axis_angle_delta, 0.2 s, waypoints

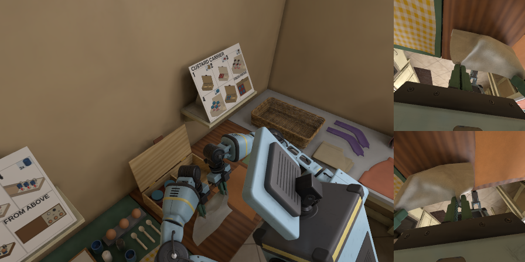R 452 4 199, -34 0 -94, 0 -100 0, 9. L 449 155 201, -34 0 -94, 0 -100 0, 2. Base. Camera 87 597 1141, 51 -57 -65, -74 -67 0

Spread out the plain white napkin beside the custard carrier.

right position: 2.6 0.0 -2.8; rotation: -0.82 0.56 0.08 0.4; gripper: 0.5
left position: 2.6 0.0 -2.7; rotation: -0.94 0.31 0.11 0.4; gripper: 0.0
base: 0.0 0.0 0.0
